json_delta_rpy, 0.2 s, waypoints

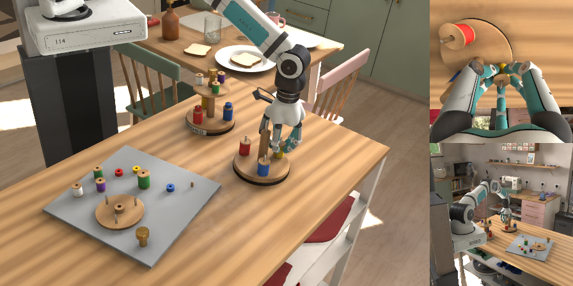R 638 411 62, 0 0 -100, 59 80 0, 27, tips 0 -20 147, 20 -6 146, 13 18 147, -13 18 147, -20 -7 146. Base. Camera 1370 -234 754, -69 41 -59, 48 88 5

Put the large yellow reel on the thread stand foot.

{"arm": {"position": {"x": 0.1, "y": -0.1, "z": -0.4}, "rotation": {"roll": -0.1, "pitch": 0.0, "yaw": -0.4}, "grip": 0.20, "thumb": {"thumb_x": 0.0, "thumb_y": -2.2, "thumb_z": 0.3}, "index": {"index_x": 1.5, "index_y": -0.2, "index_z": 0.1}, "middle": {"middle_x": 1.2, "middle_y": 1.9, "middle_z": -0.2}, "ring": {"ring_x": -0.7, "ring_y": 1.8, "ring_z": 0.4}, "little": {"little_x": -1.8, "little_y": -1.0, "little_z": 0.4}}, "base": {"forward": -0.2, "left": -0.2, "turn_left": 0.0}}
